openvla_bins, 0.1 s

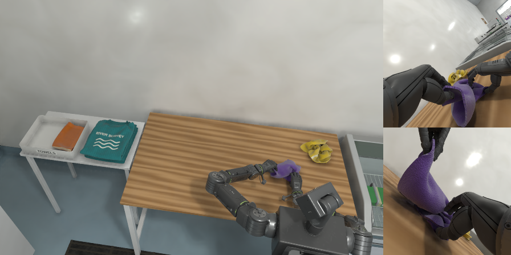R 616 318 1965, 6 -10 99, 10 -99 -11, 40, tips 13 13 104, 18 65 105, 3 65 106, -11 66 102, -23 67 92. L 504 256 1907, 55 38 74, -66 74 11, 0, tips 12 -31 105, 18 -41 105, 2 -43 107, -11 -39 102, -24 -40 92. Base. Camera 1651, 3 -69 -72

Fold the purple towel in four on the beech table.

130 127 129 128 128 128 126 128 128 128 128 128 128 128 128 128 128 128 128 128 128 128 128 128 128 128 128 128 0 128 128 128 128 128 128 128 128 128 128 128 128 128 128 128 128 128 128
